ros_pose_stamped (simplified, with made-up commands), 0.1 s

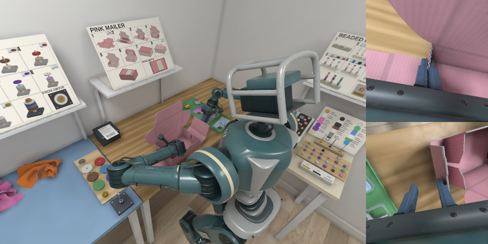R 434 -195 895, -3 43 -90, -5 90 43, 38. L 446 143 856, 72 5 -69, 7 -100 0, 2. Base. Camera -138 529 1663, 55 -52 -65, -65 -76 5
right_pose: {position: {x: 0.4341, y: -0.1951, z: 0.8951}, orientation: {x: 0.029, y: -0.975, z: -0.220, w: 0.008}}
right_gripper: {position: 0.0385}
left_pose: {position: {x: 0.4464, y: 0.1432, z: 0.8556}, orientation: {x: -0.918, y: -0.034, z: -0.395, w: 0.013}}
left_gripper: {position: 0.0021}
base: {forward: 0.0000, left: 0.0000, turn_left: 0.000}

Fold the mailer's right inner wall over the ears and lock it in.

right_pose: {position: {x: 0.4341, y: -0.1738, z: 0.9121}, orientation: {x: 0.029, y: -0.975, z: -0.220, w: 0.008}}
right_gripper: {position: 0.0535}
left_pose: {position: {x: 0.4456, y: 0.1410, z: 0.8506}, orientation: {x: -0.917, y: -0.031, z: -0.398, w: 0.008}}
left_gripper: {position: 0.0000}
base: {forward: 0.0001, left: -0.0001, turn_left: 0.000}
